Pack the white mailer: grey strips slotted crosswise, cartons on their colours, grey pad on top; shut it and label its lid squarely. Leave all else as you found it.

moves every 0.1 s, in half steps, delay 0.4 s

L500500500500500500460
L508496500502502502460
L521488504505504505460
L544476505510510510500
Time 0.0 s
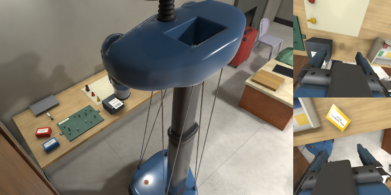C544 R560756609500600500576500565094e550720533 L434749558500600500576500565094e453710483

L571464506517516515500
L590454502524518516460
L598446499526520517463
L587448495524518516500
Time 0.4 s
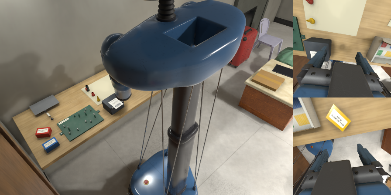C544 R560756609500600500576500565094e550720533 L439746559496600504579500562081e456712481

L566460493518514511500
L540476494513508505500
L518488498506504501500
hold
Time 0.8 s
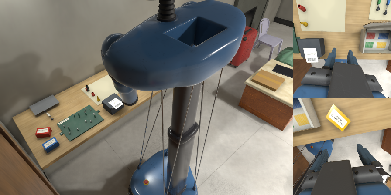C544 R560756609500600500576500565094e551720533 L459735559485596524587501550030e466716474

hold
L500500500
hold
hold
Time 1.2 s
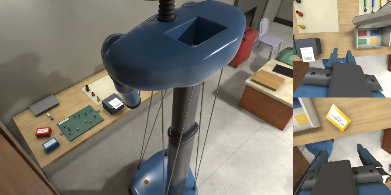C544 R560756609500600500576500565094e550720533 L465732558484594530589500547030e468717471

hold
hold
B501497500
B502492499
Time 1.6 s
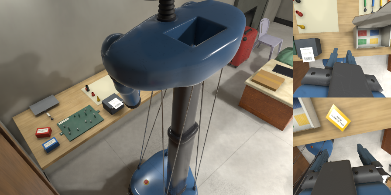C544 R560756609500600500576500565094e550720533 L465732558484594530589500547030e468717472

B504487498
B506482497
B508477496
R503502504 B509472495
B510467495
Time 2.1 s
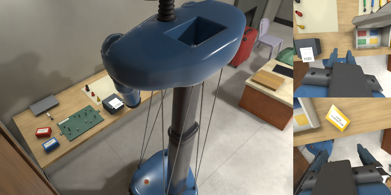C544 R561755610500600500576500565094e552720535 L466732559485594530589499546030e470717474

B511463495
B513459494
B514456493
B515452492
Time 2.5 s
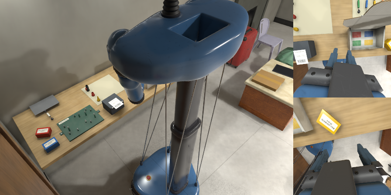C544 R570755620500600500577500564094e560720546 L474732570485594530589500545030e477717486

B516448492
B517444491
B518442491
B519440491
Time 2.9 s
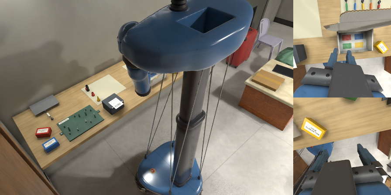C544 R583755635500600500578500562094e573720562 L486732587486594531590500543030e488717504

B519437490
B519436490
B520435490
B521433490
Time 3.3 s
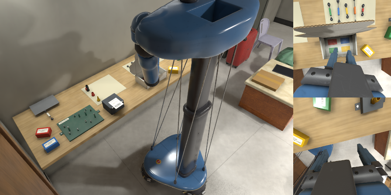C544 R603756655500600500580500560094e590720583 L504732611486594531591500541030e504717527

B521432489
B521433489
B521433489
B521433490
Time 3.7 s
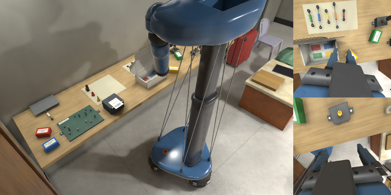C544 R625755678500600500582500558094e611720606 L525732636487594531592500538030e523717553

B520434490
B520435490
B519437490
B519439491
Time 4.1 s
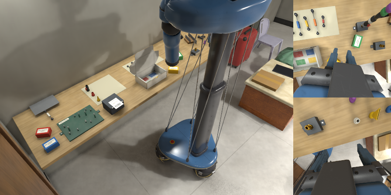C544 R650756701500600500584500555094e633720630 L549732663488594532594500535030e543717580

B518442491
B517444491
B516448492
B516451492
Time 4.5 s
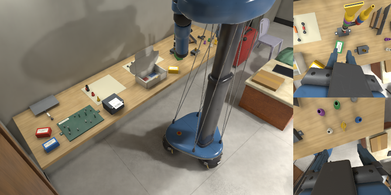C544 R673756722500600500585500552094e654720651 L571732687489594532595500532030e563717604

B515454493
B513458493
B511462494
B510467495
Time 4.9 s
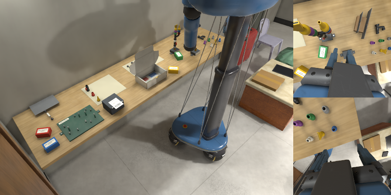C544 R694756740500600500587500550094e673720668 L591732707490594532595500530030e580717623

B509472496
B508476496
B506481497
B504486498
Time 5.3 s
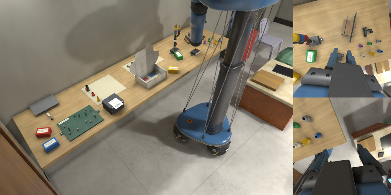C544 R710756752500600500588500548094e686720681 L606732722491594532596500528030e593717637

B503491499
hold
hold
hold
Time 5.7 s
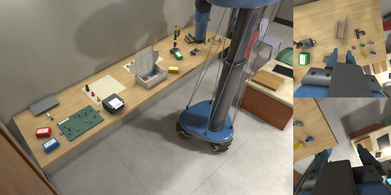C544 R719756759500600500588500547094e693720687 L615732729491594533596500527030e600717644

hold
hold
hold
R490502510500500500460 L487498507500500500540
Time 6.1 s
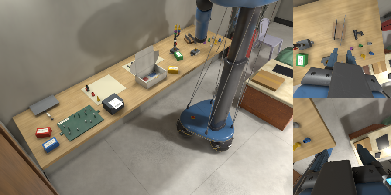C544 R720756760500600500588500547094e694720688 L616732731491594533596500527030e600717645

R471504518502502500460 L468496513500498500540
R443504530504504497460 L439490521500496500540
R417506541505506497500 L411488526500496500540
R398508549507506496460 L389486528500494500540
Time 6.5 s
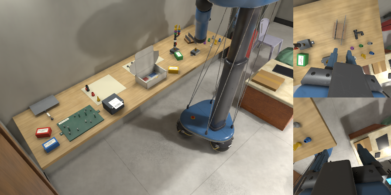C544 R719756760500600500588500547094e694720688 L615732730491594533596500527030e600717645

R385510548510506498465 L377484529500494500534
R378508543510508500500 L372482524500494502500
R377508535508508500500 L373480516500494502500
R375508525509506502500 L373480505502494502500
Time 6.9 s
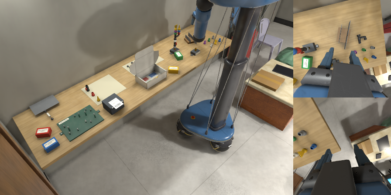C544 R705757768502600503590497544058e689720691 L600730735490594532596500529067e594716650

R371508516511506504500 L373482495503494504500
R371506508511506504500 L378490480501494504500
R369506500509506504500 L385502464498494502500
R370506492509506506500 L397516443496494501500
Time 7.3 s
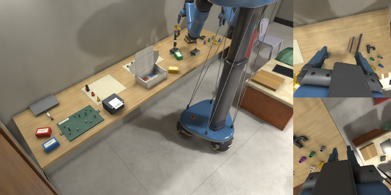C544 R678759777504600509592493539030e681719693 L572726740489594532594500533094e584713654

R371506485508504509500 L405528425496492499500
R372506475508504509500 L417534411496492499500
R375504468508504509500 L426538399494494499500
R385504464506504509500 L435538393493494497500
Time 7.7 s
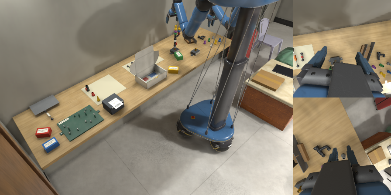C544 R649761778502599516594493534030e673718693 L545725735486594531593501538094e574714651

R397504464504504509500 L441538391495494497500
R422504469504502507500 L450534396495494497500
R449502478503500505500 L460530402495494497500
R475500489501500504500 L474522424498494498500
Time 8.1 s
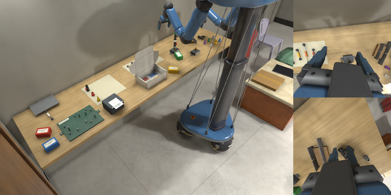C544 R621762772497597522595496530030e664717692 L527733714486595527591501542094e571719638

R491498498 L485514448498496498500
R500500500 L493506475
L498502492
hold
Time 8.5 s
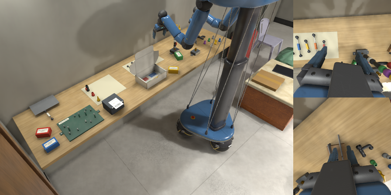C544 R606763766493597525596499529030e661717690 L517741692488596524589500546094e574722626

hold
hold
L500500500
hold
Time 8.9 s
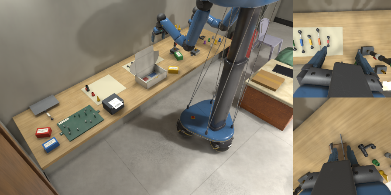C544 R605763766493597525596500529030e661717690 L515742687488597523588500547094e574722625

hold
R498506502
R499516504
R497526507
R496538509
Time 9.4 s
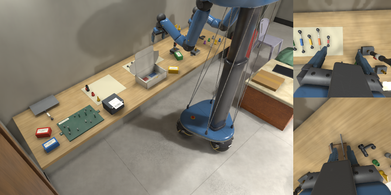C544 R605763766492597525596500529030e661717690 L515742687488597523588500547094e574722625

R494544511502502500500
R496544513
R496540511
R498532509
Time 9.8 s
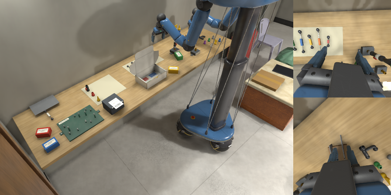C544 R605769767493597524596500529030e660716691 L515742687488597523588500547094e574722625

R499520504
R500510502
R500504502
hold
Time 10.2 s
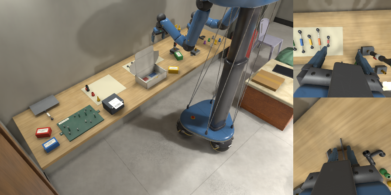C544 R604778770493597525596500528030e658715693 L515742687488597523588500547094e574722625

hold
R500500498500500500470
hold
hold
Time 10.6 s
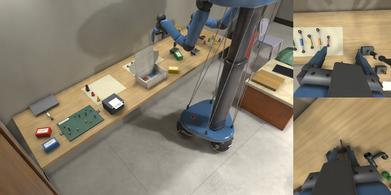C544 R604780770493596525596500528030e658715694 L515742687488597523588500547094e574722625

hold
hold
hold
hold
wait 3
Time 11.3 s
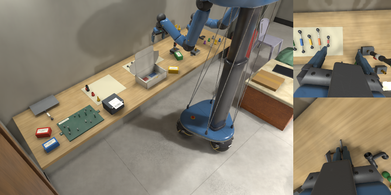C544 R604780770493596525596500528003e658715694 L515742687488597523588500547094e574722625

hold
hold
R500492500 L501494514500500502460
R500484500 L504486532500500502460
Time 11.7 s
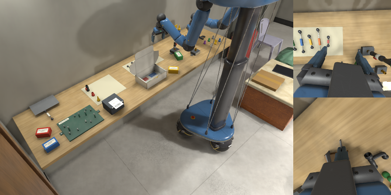C544 R604780770493596525596500528002e658715694 L515742687488597523588500547094e574722625

R500472500 L510474559502502502460
R502456502 L515464585503504504500
R513442502498498500500 L525454601505504503460
R527436501 L534448609507504503466
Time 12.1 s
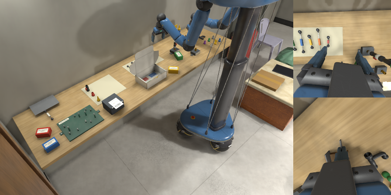C544 R604779770493596525596500528002e658715694 L515741689487596523588500547094e573722627

R553436498498496500500 L545446609507506503500
R578438494498492500500 L552444608507506503500
R598442488498488500500 L559446602507504503500
R610446480498486500500 L566454595507504503500
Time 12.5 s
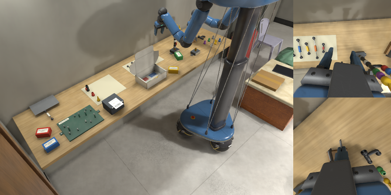C544 R605768770492597525596500529002e660716693 L519733708486596526589501545054e569717640

R614448471500486498500 L572480585506504501500
R607448462500486498500 L578508574504504499500
R588454462500486500500 L582538563502504500500
R569464466500490500500 L586562554500506498500
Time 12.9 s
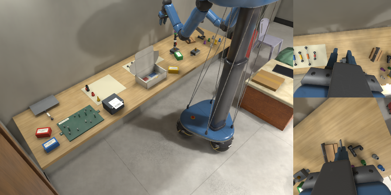C544 R623755768490597523593501536002e670720687 L531721732485594530591501542030e569710656

R544478477500494498500 L591576545500506498500
R522490487500496498500 L593578538500506498500
L596580532500506498500
R502500500 L597580523500506500500
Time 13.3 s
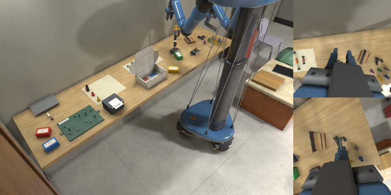C544 R645744761487597523589501545002e678723680 L549725748486594532592501539030e577708661

L599580515500506500500
L597578507500508500500
L582568502500508500500
L565554497
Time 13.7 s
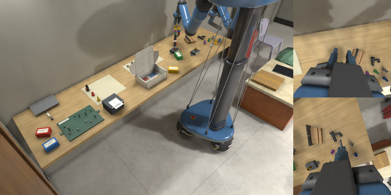C544 R649742758487597522588501547002e679723678 L570742756488594532594500535030e586710661

L542534498502504500500
L520516498
L506506499
hold
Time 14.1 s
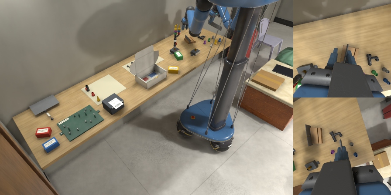C544 R649742758487597522588501547002e679723678 L590758758489594532595501530030e593711659

hold
L500498500
hold
hold
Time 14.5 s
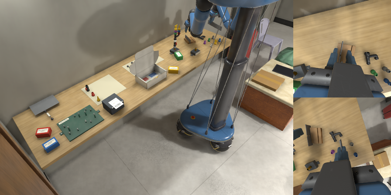C544 R649742758487597522588501547002e679723678 L594762757490594533596501528030e594711658

hold
hold
R500498498 L500498498
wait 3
L498508502
L499516504
L497528507498500498500
L498538509
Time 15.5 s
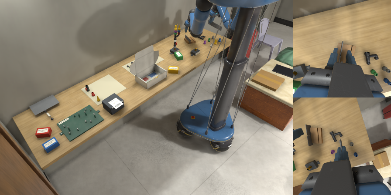C544 R649742758487597522588501547002e679723678 L594762757490594533596500528030e593711658

L496544511
L496546513
L496540513
L498530511
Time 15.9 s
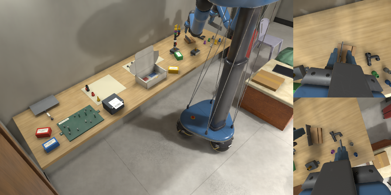C544 R649742758487597522588501547002e679723678 L594767759490594532596500528030e593710660

L499520506
L499510504
hold
L500500500
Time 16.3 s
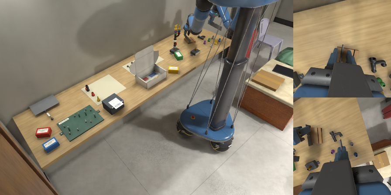C544 R649742758488597522588501547002e679723678 L593776761490594532596500529030e593707664

L500500498500500500470
hold
hold
hold
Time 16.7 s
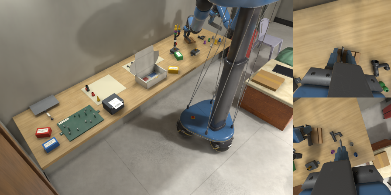C544 R649742758487597522588501547002e679723678 L593778762490594532596500529030e593706665

hold
hold
hold
hold
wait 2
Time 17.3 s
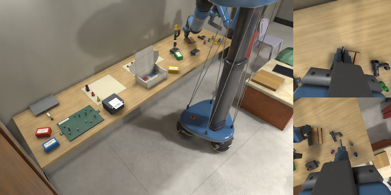C544 R649742758487597522588501547002e679723678 L593778762490594532596500529003e593706665

L500494500
L502486500
L502470500
L500456500
L498442500501498496500
L496432501502492487500
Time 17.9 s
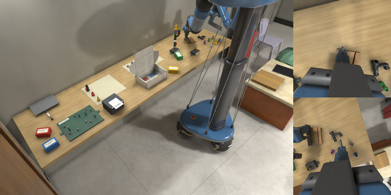C544 R649742758487597522588501547002e679723678 L593777762490594532596500529002e593707665

L490430502502486477500
L482430502503480465500
L476426503505476454500
L474422501506474448500
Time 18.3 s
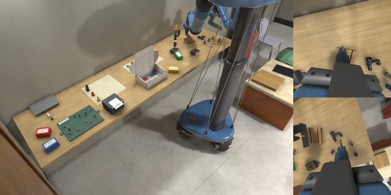C544 R649742758487597522588501547002e679723678 L593765762494594533595496531002e592708663

L471410496507476445500
L467400490509480443500
L466390482509484445500
L464382475510488447500
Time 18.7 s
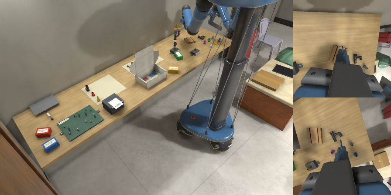C544 R649742758487597522588501547002e679723678 L588748763518591537582465546002e585708663

L465380466512494451500
L465384460513498454500
L469400457511500463500
L476418462509502472500
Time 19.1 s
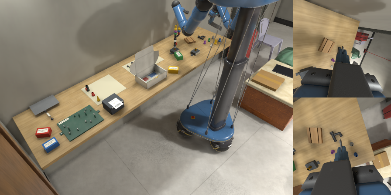C544 R649742758487597522588501547002e679723678 L580724759547574547554433551002e574709660

L484446473507502482500
R498500500 L493472485502502491500
R489500498501494504500 L499488494501500496500
R474500493500486510500 L500496500
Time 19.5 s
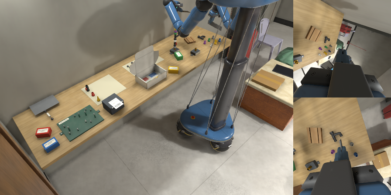C544 R649742758487597522588501547002e679723678 L573702750565554553532417545002e566709656

R451500488500476520500 L500500500500500500500
R429500480502466528500
R414494470501460535500
R405486464502456540500
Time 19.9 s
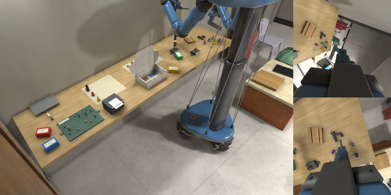C544 R646742757483596522586504552002e679723678 L572698748568550554528415544002e565709656

R404476460503456546500 L500500500
R408468457504460548500
R415458454502462551500
R421448451502464553500
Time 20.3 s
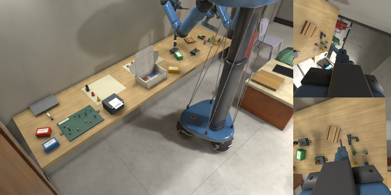C544 R628741752455588513564522574002e679723676 L572698748568550553529415544002e565709656

R428438449503468555500
R435430450503472556500
R445422452502476559500
R456416456500480559500
